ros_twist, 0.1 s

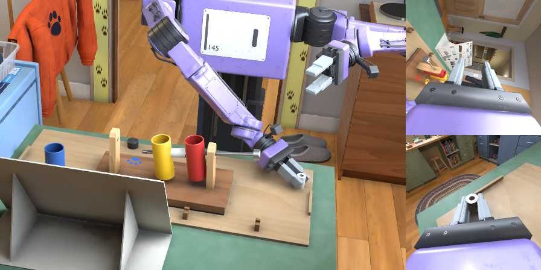R 484 236 31, 49 78 -38, 85 -53 0, 23. L 533 218 356, 82 -55 -19, 13 -14 98, 42. Base. Camera 1998 94 1066, -85 -7 -52, -13 99 7

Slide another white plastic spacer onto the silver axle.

right_twist: {linear: {x: 0.001, y: 0.002, z: 0.023}, angular: {x: 0.00, y: 0.00, z: 0.00}}
right_gripper: {position: 0.013}
left_twist: {linear: {x: 0.000, y: 0.000, z: 0.000}, angular: {x: 0.00, y: 0.00, z: 0.00}}
left_gripper: {position: 0.042}
cmd_vel: {linear: {x: 0.000, y: 0.000}, angular: {z: 0.00}}
